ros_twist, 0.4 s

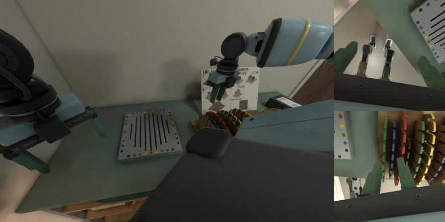R 278 -515 244, 0 0 -100, -37 -93 0, 28. L 431 -31 280, 0 0 -100, 0 -100 0, 110. Base. Head -49 40. Camera 170 -64 520, 50 -57 -64, -75 -66 0

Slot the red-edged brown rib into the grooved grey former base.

right_twist: {linear: {x: -0.119, y: -0.005, z: -0.026}, angular: {x: 0.01, y: 0.01, z: -0.55}}
right_gripper: {position: 0.016}
left_twist: {linear: {x: 0.000, y: 0.000, z: 0.000}, angular: {x: 0.00, y: 0.00, z: 0.00}}
left_gripper: {position: 0.110}
cmd_vel: {linear: {x: 0.000, y: 0.000}, angular: {z: 0.000}}
head: {pan: 0.00, tilt: 0.00}
